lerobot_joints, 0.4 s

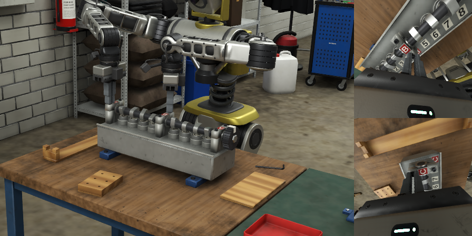R joints 110 26 -107 96 -73 80 -31, 445 -84 182, -1 0 -100, -99 -11 1, 8. L joints 101 39 -93 118 99 -89 30, 365 112 182, 0 -1 -100, -76 -65 0, 8. Torso joints 394. Base. Camera 1694 1295 738, -72 -62 -31, -66 75 4
{"right_j1.pos": 109.6, "right_j2.pos": 26.0, "right_j3.pos": -107.5, "right_j4.pos": 95.8, "right_j5.pos": -72.7, "right_j6.pos": 80.2, "right_j7.pos": -30.7, "right_grip.pos": 7, "left_j1.pos": 100.7, "left_j2.pos": 38.7, "left_j3.pos": -93.2, "left_j4.pos": 118.2, "left_j5.pos": 98.8, "left_j6.pos": -88.8, "left_j7.pos": 29.9, "left_grip.pos": 8, "t1.pos": 394.0, "forward.pos": 0.0, "left.pos": 0.0, "turn_left.pos": 0.0}

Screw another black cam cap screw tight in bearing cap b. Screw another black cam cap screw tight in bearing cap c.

{"right_j1.pos": 112.8, "right_j2.pos": 25.0, "right_j3.pos": -111.8, "right_j4.pos": 96.0, "right_j5.pos": -70.2, "right_j6.pos": 77.0, "right_j7.pos": 20.3, "right_grip.pos": 0, "left_j1.pos": 98.5, "left_j2.pos": 38.5, "left_j3.pos": -90.9, "left_j4.pos": 118.0, "left_j5.pos": 98.0, "left_j6.pos": -90.7, "left_j7.pos": -21.6, "left_grip.pos": 0, "t1.pos": 394.6, "forward.pos": -0.2, "left.pos": 0.0, "turn_left.pos": 0.0}
